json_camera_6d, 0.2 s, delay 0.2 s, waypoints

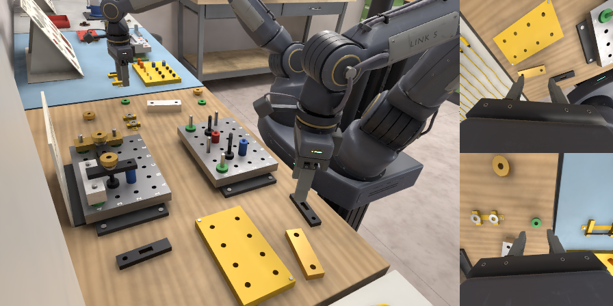R -356 -245 1090, -8 82 57, -55 -51 66, 44. L 124 54 582, -8 82 57, 11 -56 82, 50. Base. Camera 540, 8 -82 -57
{"right": {"position": [-0.356, -0.245, 1.090], "rotation": [-0.834, 0.262, -0.486, -0.547, -0.512, 0.662], "gripper": 0.044}, "left": {"position": [0.124, 0.054, 0.582], "rotation": [-0.991, -0.129, 0.047, 0.112, -0.560, 0.821], "gripper": 0.050}, "base": [0.000, 0.000, 0.000]}

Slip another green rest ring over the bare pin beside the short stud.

{"right": {"position": [-0.360, -0.211, 1.114], "rotation": [-0.834, 0.260, -0.487, -0.546, -0.515, 0.660], "gripper": 0.044}, "left": {"position": [0.125, 0.054, 0.581], "rotation": [-0.990, -0.132, 0.045, 0.112, -0.560, 0.821], "gripper": 0.050}, "base": [0.001, 0.000, 0.000]}
